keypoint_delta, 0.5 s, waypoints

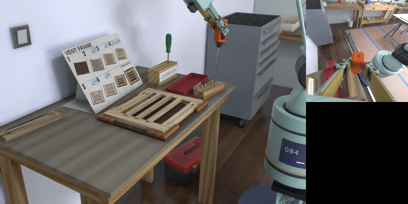R 316 304 1534, 60 75 28, 46 -3 -89, 41. Camera 627, 0 40 91, 100 1 0

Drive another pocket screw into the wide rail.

R498535502512488500504492516
